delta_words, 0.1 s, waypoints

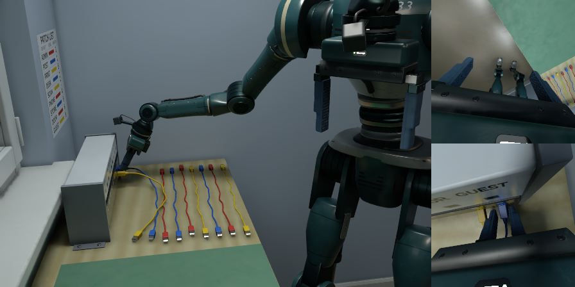R -329 554 1384, -49 87 -8, -15 1 99, 24. L 191 189 573, 0 100 0, -73 0 68, 110. Base. Camera 615, -1 33 94, 100 4 0

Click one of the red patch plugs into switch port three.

R right 19 up 20 near 9 tipaway 0 L right 0
